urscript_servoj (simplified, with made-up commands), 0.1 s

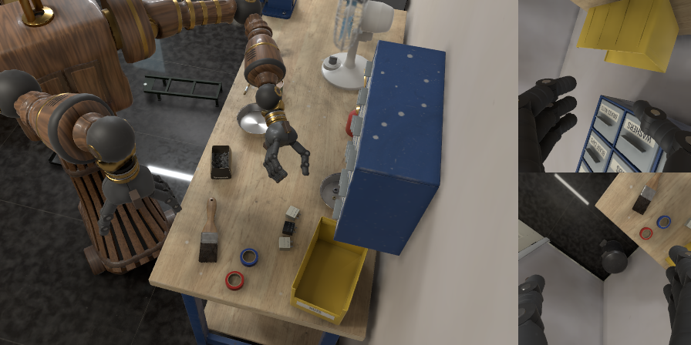R joints 110 -21 3 8 -112 -68, 679 10 436, 0 0 -100, 0 100 0, 126, tips 0 -75 145, 23 74 147, 0 74 147, -23 74 147. L joints -14 81 113 34 -15 -30, 622 436 222, 92 -21 -34, 13 96 -24, 60, tips 0 40 145, 23 -38 146, 0 -38 146, -23 -38 146. Torso joints 792. Camera 1220 -35 1253, -50 31 -81, 50 86 1
right: servoj([1.9225, -0.3606, 0.0591, 0.1316, -1.9583, -1.1804])
right: rq_move(0)
right: set_thumb([0.000, -0.075, 0.145])
right: set_index([0.023, 0.074, 0.147])
right: set_middle([0.000, 0.074, 0.147])
right: set_ring([-0.023, 0.074, 0.147])
left: servoj([-0.2425, 1.4156, 1.9793, 0.5850, -0.2554, -0.5198])
left: rq_move(134)
left: set_thumb([0.000, 0.040, 0.145])
left: set_index([0.023, -0.038, 0.146])
left: set_middle([0.000, -0.038, 0.146])
left: set_ring([-0.023, -0.038, 0.146])
set_torso([0.792])

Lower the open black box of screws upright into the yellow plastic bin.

right: servoj([1.9244, -0.3593, 0.0544, 0.1324, -1.9552, -1.1820])
left: servoj([-0.1540, 1.2627, 2.0195, 0.6165, -0.4470, -0.5223])
